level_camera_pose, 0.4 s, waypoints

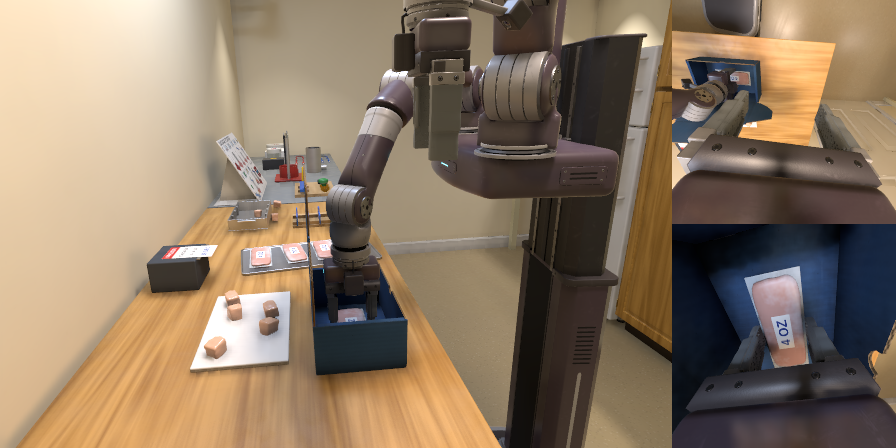R 16 401 683, 0 100 -1, 100 0 8, 58. L 109 56 483, 0 100 0, -3 0 -100, 94. Base. Camera 423, -1 29 96, 100 4 0
R504600421500600499600500508058 L527514371500600500497500400094 B500500500

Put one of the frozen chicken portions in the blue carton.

R504600421500600499600500508072
